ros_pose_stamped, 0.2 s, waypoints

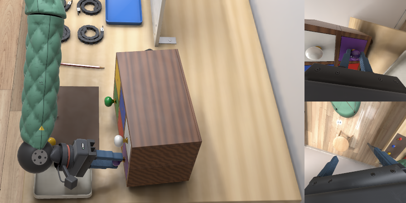R 541 47 400, 0 0 -100, 0 100 0, 110. L 986 467 72, 45 84 -31, -14 -27 -95, 28. Camera 1497 42 1222, -42 43 -80, 61 79 10
right_pose: {position: {x: 0.5413, y: 0.0475, z: 0.4000}, orientation: {x: 0.000, y: -1.000, z: 0.001, w: 0.001}}
right_gripper: {position: 0.1100}
left_pose: {position: {x: 0.9859, y: 0.4673, z: 0.0716}, orientation: {x: -0.785, y: 0.194, z: -0.144, w: 0.570}}
left_gripper: {position: 0.0282}

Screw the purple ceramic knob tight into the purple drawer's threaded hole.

right_pose: {position: {x: 0.5411, y: 0.0474, z: 0.3997}, orientation: {x: 0.000, y: -1.000, z: 0.001, w: 0.000}}
left_pose: {position: {x: 0.9863, y: 0.4662, z: 0.0722}, orientation: {x: -0.721, y: 0.365, z: -0.013, w: 0.589}}
left_gripper: {position: 0.0433}
